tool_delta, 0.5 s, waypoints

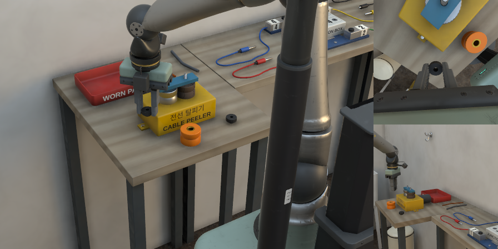R -85 817 1212, 0 100 0, 97 0 -26, 25. Camera 911, 1 58 82, 100 -1 0

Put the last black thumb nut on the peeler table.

R478496570501499548475
